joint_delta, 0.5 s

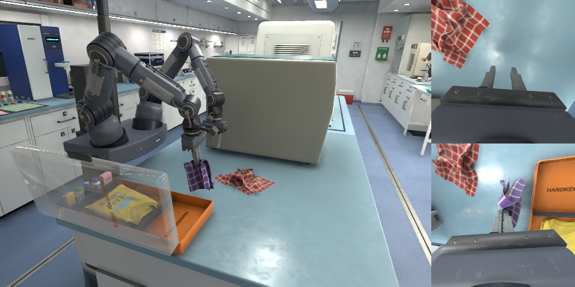R joints 10 40 15 91 -20 52 14, 514 -173 164, 0 23 -97, 0 -97 -23, 2. L joints -18 43 -10 102 -14 39 -69, 466 112 121, 0 -7 -100, -100 1 0, 34. Torso joints 595. Base. Camera 932 -1031 579, -35 87 -34, 93 38 2

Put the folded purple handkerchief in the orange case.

R655524563421558556340498 L500501500500500499500500 B500500500
